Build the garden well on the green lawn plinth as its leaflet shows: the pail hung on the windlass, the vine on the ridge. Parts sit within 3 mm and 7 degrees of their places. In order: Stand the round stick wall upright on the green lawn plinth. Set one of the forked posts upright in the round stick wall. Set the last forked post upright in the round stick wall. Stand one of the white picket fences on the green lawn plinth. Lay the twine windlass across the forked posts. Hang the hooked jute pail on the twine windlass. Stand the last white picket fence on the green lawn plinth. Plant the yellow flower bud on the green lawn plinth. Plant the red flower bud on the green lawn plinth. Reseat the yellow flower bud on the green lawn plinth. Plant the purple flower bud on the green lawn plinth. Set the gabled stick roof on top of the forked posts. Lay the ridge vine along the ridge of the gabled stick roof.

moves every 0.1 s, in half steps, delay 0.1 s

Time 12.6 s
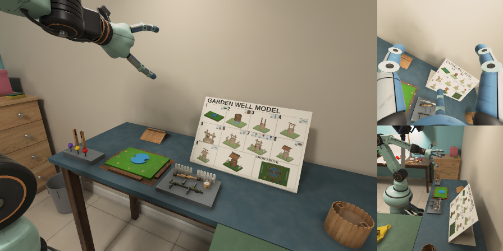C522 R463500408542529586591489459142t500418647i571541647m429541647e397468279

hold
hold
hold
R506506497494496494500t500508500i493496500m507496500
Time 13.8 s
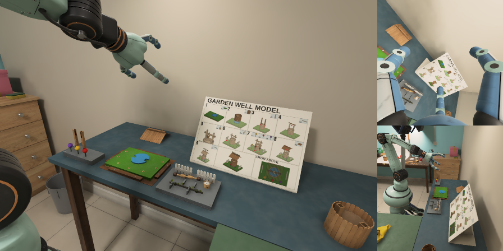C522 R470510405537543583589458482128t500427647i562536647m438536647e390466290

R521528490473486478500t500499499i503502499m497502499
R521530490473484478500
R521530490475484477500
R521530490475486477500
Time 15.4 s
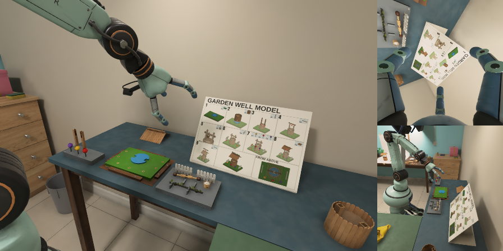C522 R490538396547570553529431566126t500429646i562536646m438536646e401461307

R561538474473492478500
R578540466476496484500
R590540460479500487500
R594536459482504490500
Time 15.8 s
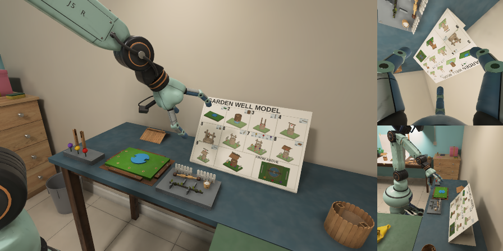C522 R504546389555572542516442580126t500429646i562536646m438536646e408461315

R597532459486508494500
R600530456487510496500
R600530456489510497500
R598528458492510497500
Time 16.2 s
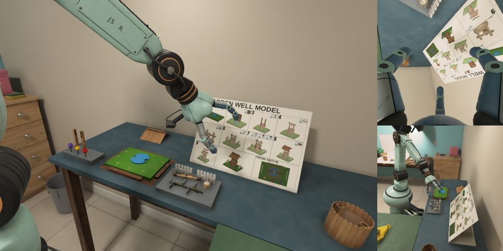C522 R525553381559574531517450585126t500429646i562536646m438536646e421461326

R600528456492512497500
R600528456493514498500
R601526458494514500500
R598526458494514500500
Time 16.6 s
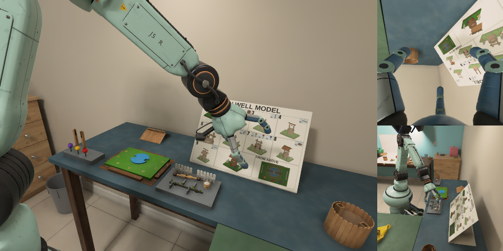C522 R547560372562576522524456586126t500429646i562536646m438536646e437465334

R598526458494514500500
R600524459494514500500
R600524459494514500500
R600524459496514499500
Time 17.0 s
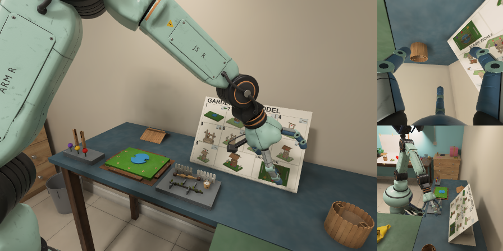C522 R569565363562577512533460586126t500429646i562536646m438536646e455473337

R600526459496514499500
R598526458494512500500
R597524459493512498500
R597524459494514497500
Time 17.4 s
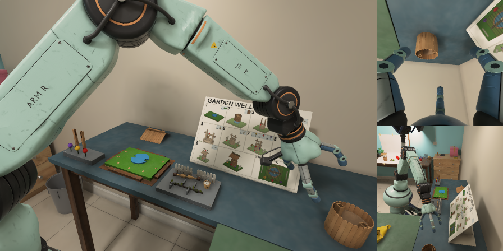C522 R591571353563578503541464584126t500429646i562536646m438536646e473484337

R594522462496514499500
R583520467496512499500
R568516473496510499500
R551512481
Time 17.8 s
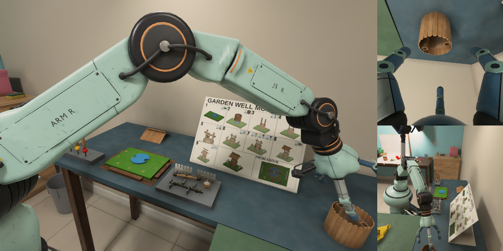C522 R610576346562578494548468582126t500429646i562536646m438536646e488499336

R534508486499504499500
R517504492
hold
hold
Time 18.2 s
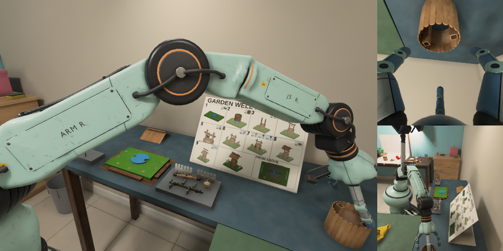C522 R616578343562578492550468581126t500429646i562536646m438536646e494508335

hold
hold
R504500499
R506500497
R504500496
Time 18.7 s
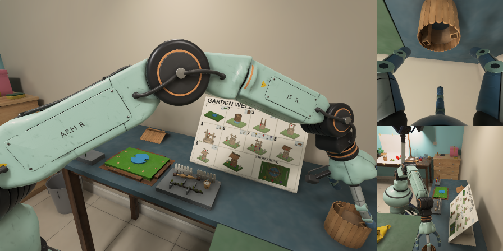C522 R617578343563578492550468581126t500429646i562536646m438536646e494508335

hold
R500500500
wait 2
R500520500
R499540499
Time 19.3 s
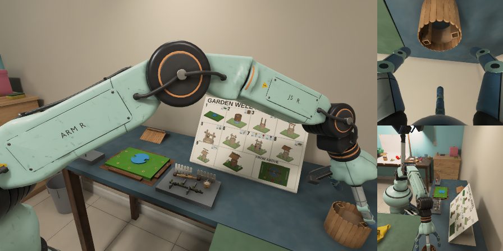C522 R617578342563577492550468581126t500429646i562536646m438536646e495508334

R499546499
R500542500
R499536501
R499528501
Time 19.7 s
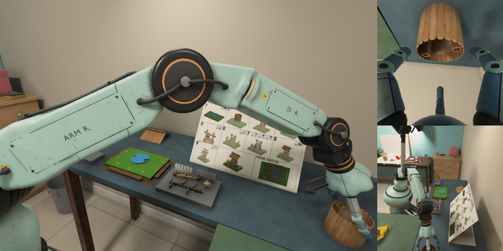C522 R617587342563578492550468581126t500429646i562536646m438536646e496511335

R500516500
R500504500
hold
hold
Rt500508501i494496501
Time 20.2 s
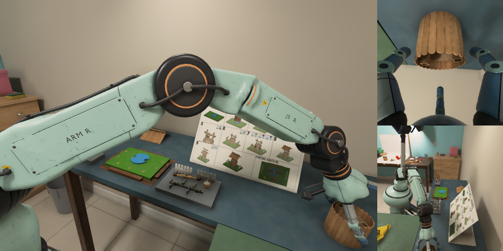C522 R617591342563577492550468581126t500429646i562536646m438536646e497513335

Rt500510502i491494502
Rt500509501i491495501
Rt500506500i493496500
Ri495497500
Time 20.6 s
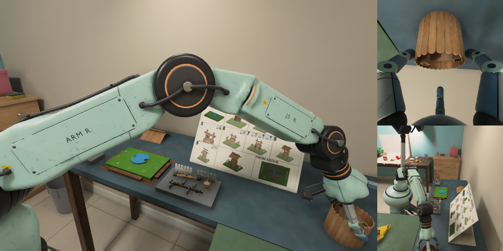C522 R617591342563577492550468581113t500439648i553531648m438536646e497513335

Rt500504499i496497499
Rt500504499i496498499
Rt500505499i496498499
Rt500507499i494496499
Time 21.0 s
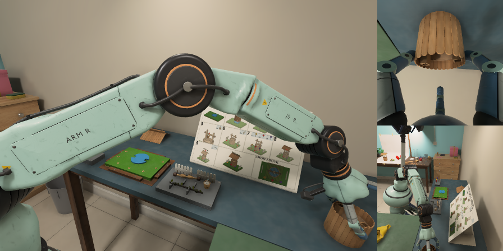C522 R617591342563577492550468581108t500442647i549529646m438536646e497513335

Rt500509500i493494500
Rt500510500i492492500
Rt500512500i493490500
R500496500t500512500i494488500
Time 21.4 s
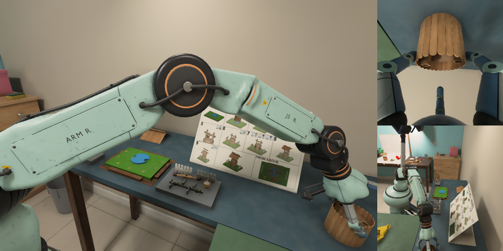C522 R617591342563577492550468581106t500445647i548530646m438536646e497513335

R499480501
R493464504
R472460514499496501500
R449460525499492501500
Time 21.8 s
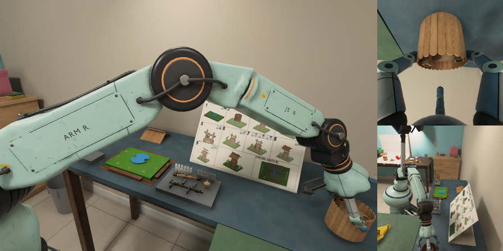C522 R615585343563577492550468581106t500447647i551530646m438536646e496510335

R427458534500488500500
R414460541500484500500
R409460544499484501500
R410460545500484503500
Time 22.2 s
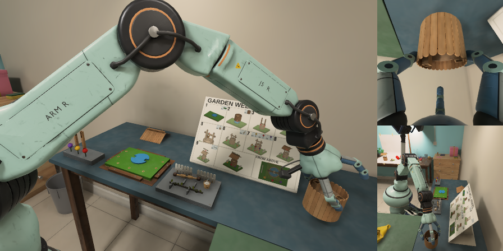C522 R599576351564577498541468586106t500447647i551530646m438536646e483494338

R410460545501484501500
R409462544501484501500
R409468544500486503500
R409474547499484501500
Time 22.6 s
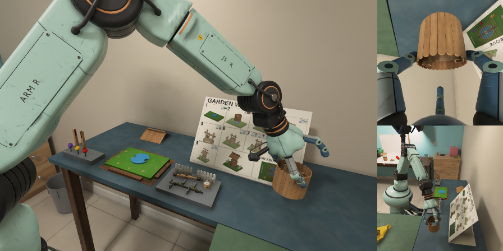C522 R578568361564577506530468590106t500447647i551530646m438536646e467480339

R407480548499484501500
R404486548500484503500
R403490549500482503500
R404494548500482503500
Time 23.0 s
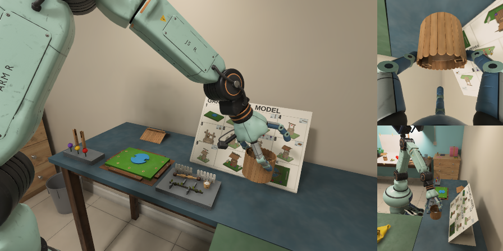C522 R558564372562577513519469593106t500447647i551530646m438536646e451471339

R403496549500484503500
R403498549500484500500
R402500551500484500500
R402500551500482503500
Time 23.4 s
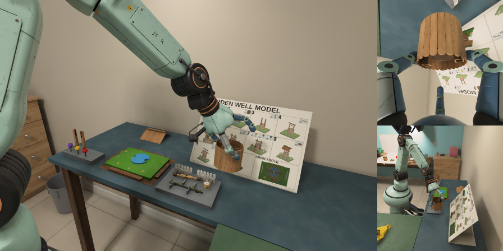C522 R536563382560577521507469595106t500447647i551530646m438536646e437466336

R403502549500482503500
R404504551501484501500
R404510551500484500500
R403516549499482501500
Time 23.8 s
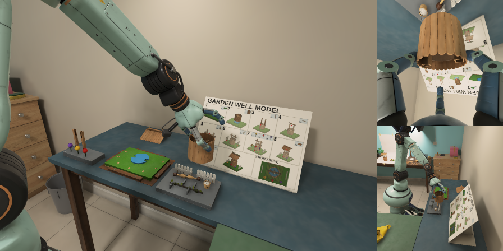C522 R515563393557577528496469595106t500447647i551530646m438536646e427463331

R403522549500482503500
R407526548501484501500
R407532548501484501500
R406534547500484503500
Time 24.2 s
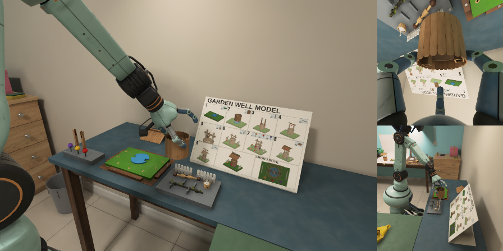C522 R494568404553577535484469594106t500447647i551530646m438536646e423462329

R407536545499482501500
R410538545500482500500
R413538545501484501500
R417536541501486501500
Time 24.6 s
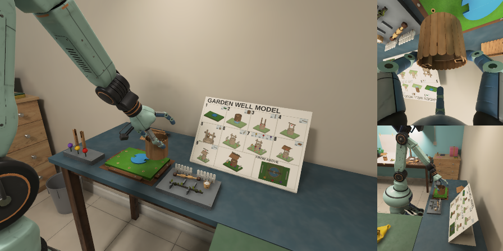C522 R473576414548577541472469591106t500447647i551530646m438536646e424463332

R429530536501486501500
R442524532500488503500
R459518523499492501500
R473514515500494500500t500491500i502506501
